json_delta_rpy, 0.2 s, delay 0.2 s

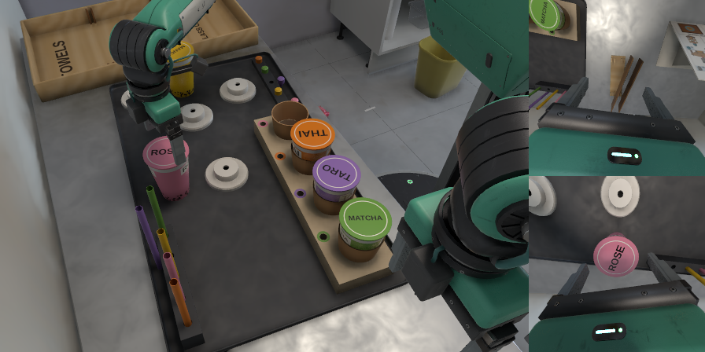R 733 -66 912, -1 -1 -100, -28 96 0, 106. L 548 453 1096, 0 0 -100, 1 100 -1, 99. Camera 764 570 1516, -22 -61 -76, -94 35 -1

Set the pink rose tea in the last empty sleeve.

{"right": {"position": {"x": 0.3, "y": -0.5, "z": -1.3}}}
